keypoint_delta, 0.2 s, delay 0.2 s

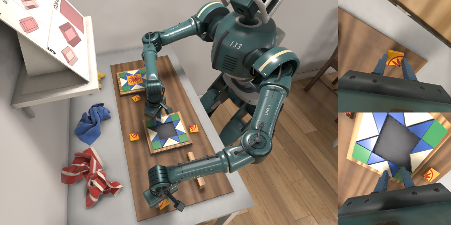R -66 782 605, 0 100 1, -49 1 -87, 35. L -33 801 238, 0 100 0, -83 0 -56, 40. Base. Camera 842, -1 77 64, 100 1 0

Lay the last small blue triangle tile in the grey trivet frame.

R486491582517501494482501507 L506471569516500497482500505 B500500500
